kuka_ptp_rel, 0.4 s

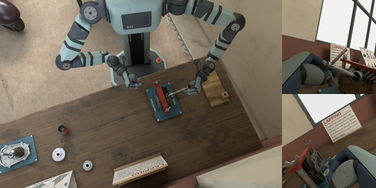R joints 50 45 57 131 -67 25 -70, 378 -12 101, 28 94 -17, 96 -29 -1, 0, tips 17 37 67, 15 40 104, 5 37 62, -8 34 55. L joints 86 65 28 105 -61 -13 -46, 455 206 108, 20 -93 -30, -91 -7 -40, 0, tips 13 -51 97, 19 -37 103, 4 -27 96, -9 -37 46. Torso joints 769. Base. Camera 834 -46 1335, -31 2 -95, 13 99 -2

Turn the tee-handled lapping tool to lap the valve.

R: PTP_REL {A1 -0.12, A2 -0.20, A3 0.07, A4 0.06, A5 -0.16, A6 0.14, A7 -0.34}
L: PTP_REL {A1 2.56, A2 2.85, A3 -1.46, A4 0.95, A5 1.82, A6 -1.27, A7 1.28}
SET_base({forward 0.0, left -0.3, turn_left -0.11})
